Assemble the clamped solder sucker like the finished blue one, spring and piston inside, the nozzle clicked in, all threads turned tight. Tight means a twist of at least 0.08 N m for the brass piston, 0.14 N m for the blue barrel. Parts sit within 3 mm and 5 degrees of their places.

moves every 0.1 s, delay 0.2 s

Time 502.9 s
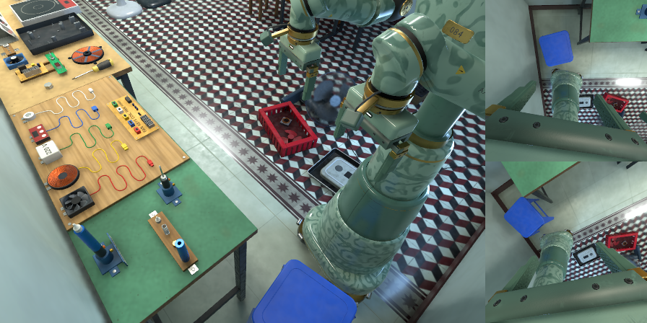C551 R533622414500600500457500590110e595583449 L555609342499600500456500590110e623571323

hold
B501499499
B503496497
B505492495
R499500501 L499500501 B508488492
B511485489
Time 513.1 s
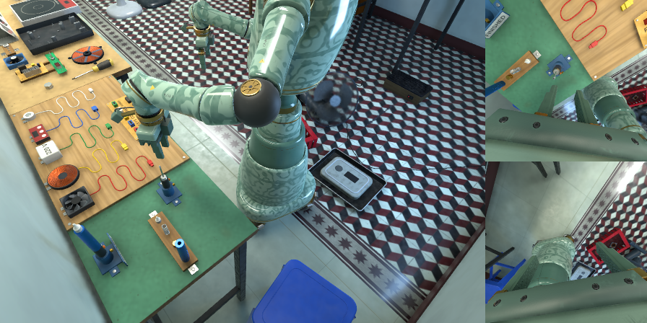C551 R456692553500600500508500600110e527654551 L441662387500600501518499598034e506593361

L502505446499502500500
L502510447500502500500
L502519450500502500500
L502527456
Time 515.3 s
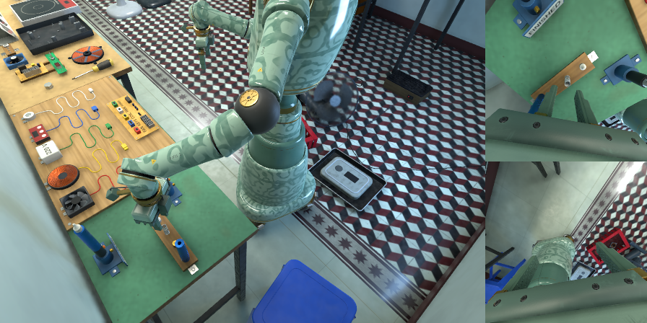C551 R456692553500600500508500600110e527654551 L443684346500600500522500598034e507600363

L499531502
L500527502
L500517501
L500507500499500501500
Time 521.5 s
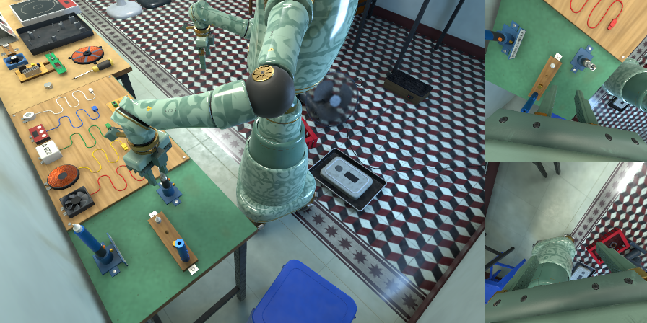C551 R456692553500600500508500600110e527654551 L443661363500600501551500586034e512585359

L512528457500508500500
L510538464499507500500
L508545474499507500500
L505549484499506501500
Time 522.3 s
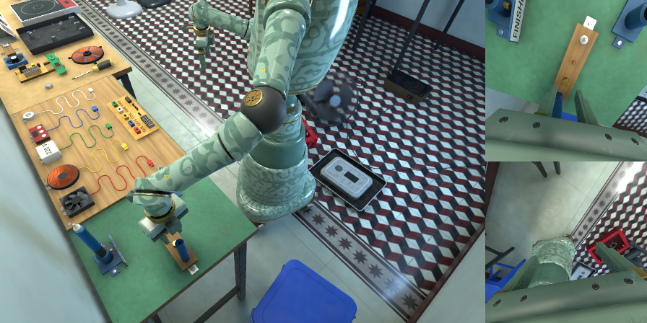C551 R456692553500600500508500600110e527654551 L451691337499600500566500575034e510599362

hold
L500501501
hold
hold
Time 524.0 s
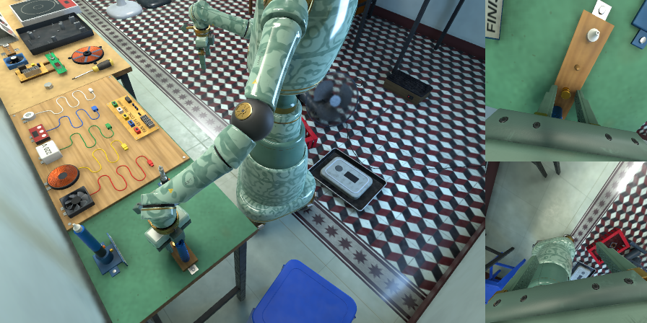C551 R456692553500600500508500600110e527654551 L450703337499600500566501575034e505611368

hold
L500500500
hold
L500496500
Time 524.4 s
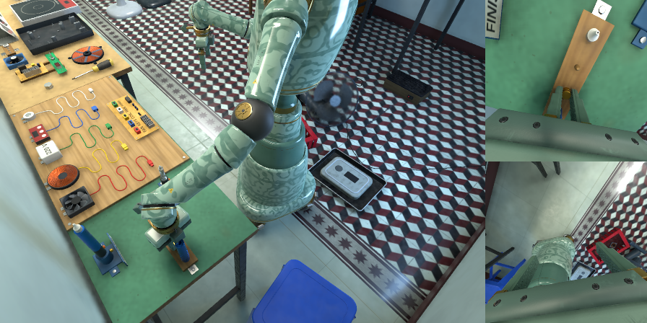C551 R456692553500600500508500600110e527654551 L451703337499600500566501575016e505611368

L500490500500499500500
L500480500500492500500
L500468501500479500500
L500459504500466500500
L499455508501455500500
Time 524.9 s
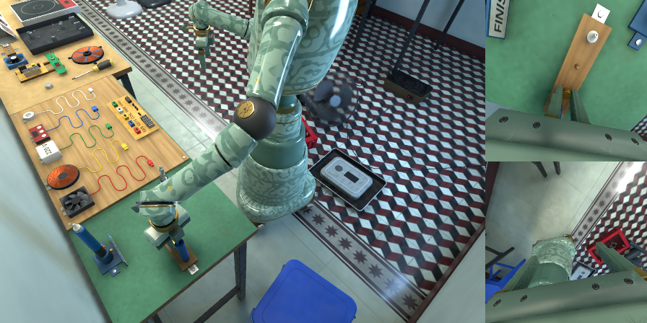C551 R456692553500600500508500600110e527654551 L450699337499600499562501578016e507607366

L496455514501448500500
L495459521501446500500
L493463528500445500500
L491469534501447500500
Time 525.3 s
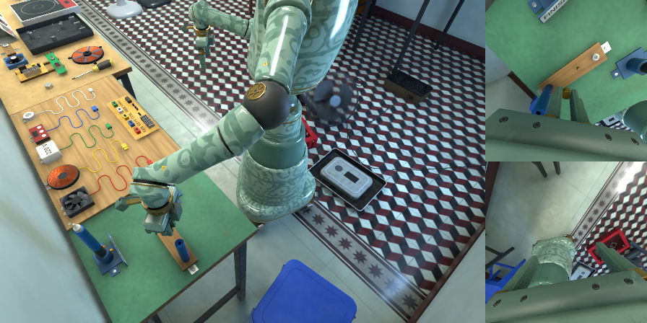C551 R456692553500600500508500600110e527654551 L450681340499600499507501600016e511592360

L489477539501447500500
L488484543501446500500
L488491545500446500500
L487495547500446500500
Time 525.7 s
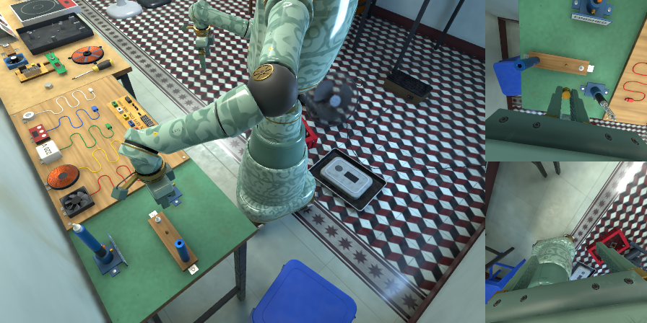C551 R456692553500600500508500600110e527654551 L446668354499600499433500575016e513584358

L487498545500451500500
L488500542500459500500
L491502534500471501500
L495505523501485501500
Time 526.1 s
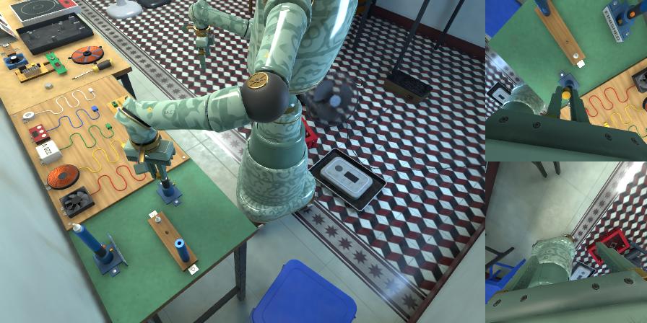C551 R456692553500600500508500600110e527654551 L441665373500600499400500509016e509590360

L498505512
L499503504500499500500
hold
hold
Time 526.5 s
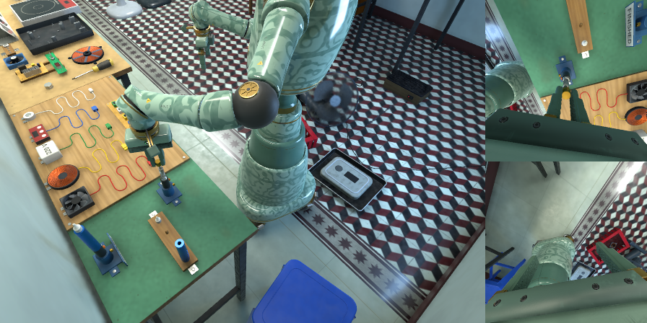C551 R456692553500600500508500600110e527654551 L438667383499600500402499482016e506595362

hold
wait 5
L501503500
L501507500
L500509500
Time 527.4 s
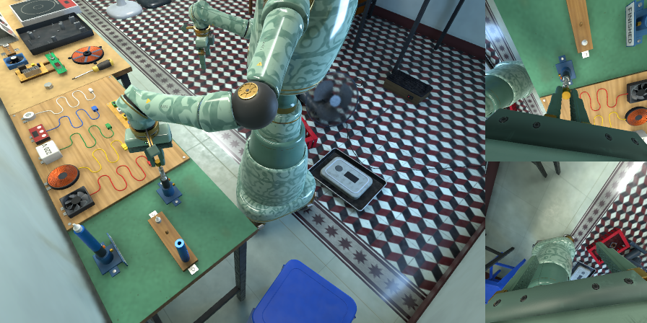C551 R456692553500600500508500600110e527654551 L438667383499600500402499482016e505596362

L500508500
hold
L500503500
hold
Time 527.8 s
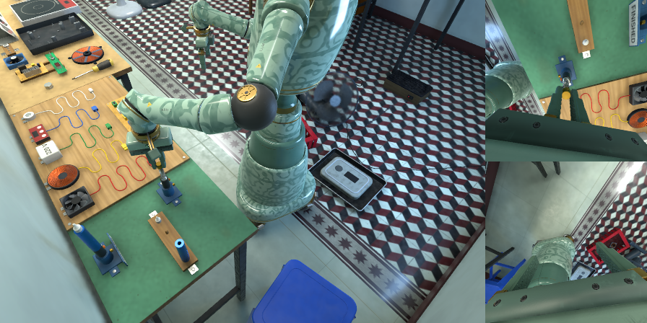C551 R456692553500600500508500600110e527654551 L438670383499600500402499482016e505597363

hold
L500503500500507500500
L500503500500517500500
L500503500500533500500
L500503500500548500500
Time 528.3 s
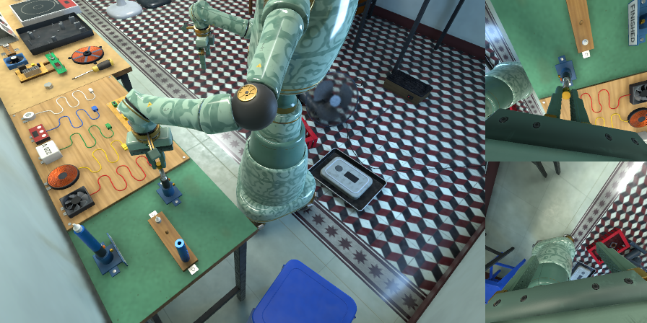C551 R456692554500600500508500600110e527654551 L438670383499600500401499485016e505597363

L500503500500555500500
L500503500500557500500
L500503500500558499500
L500503500500557499500
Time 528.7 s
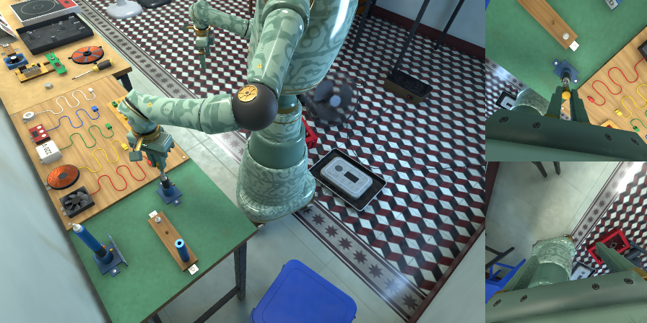C551 R456692554500600500508500600110e527654551 L438670383499600500410499545016e505597363

L500503500501558500500
L500503500501558500500
L500503500500557500500
L500503500500557500500
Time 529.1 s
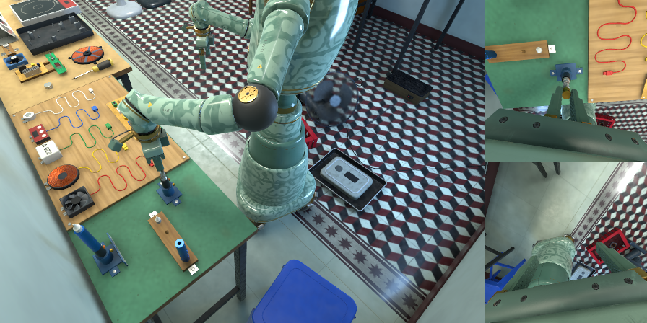C551 R456692554500600500508500600110e527654551 L438670383499600500474500596016e505598363

L500503500500557500500
L500503500500557500500
L500503500500558500500
L500503500500558500500
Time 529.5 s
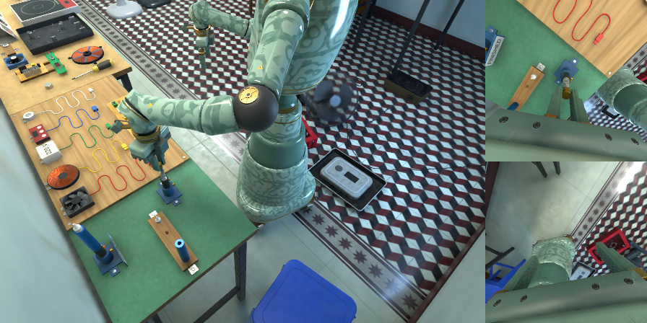C551 R456692554500600500508500600110e527654551 L438670383499600500553501585016e506598363

L500503500500558500500
L500504500500558500500
L500504500500557500500
L500504500500557500500
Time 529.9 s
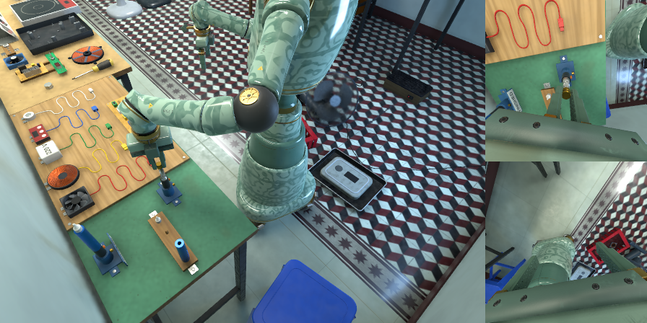C551 R456692554500600500508500600110e527654551 L438670383499600500598501518016e506599363

L500504500500557500500
L500504500500557500500
L500504500500557500500
L500504500500558500500
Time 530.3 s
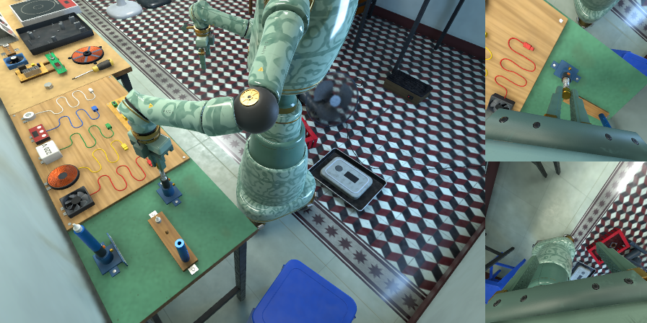C551 R456692554500600500508500600110e527654551 L438670383499600500579501439016e506600363

L501504500500557500500
L501504500500558500500
L501504500500558500500
L500504500500554500500
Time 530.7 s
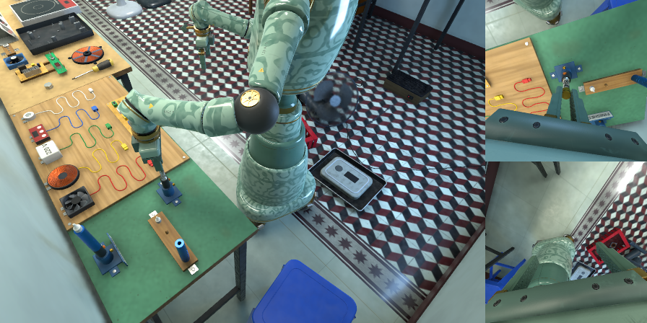C551 R456692554500600500508500600110e527654551 L438670383499600500509500400016e506600363

L500504500500534499500
hold
L500504500500503500500
hold
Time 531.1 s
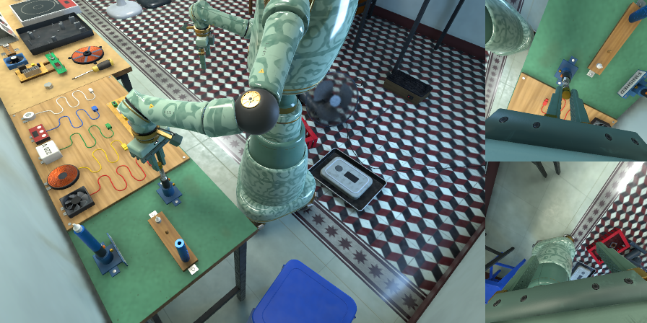C551 R456692554500600500508500600110e527654551 L438670383499600500443499418016e506601364

hold
L500500500
hold
hold
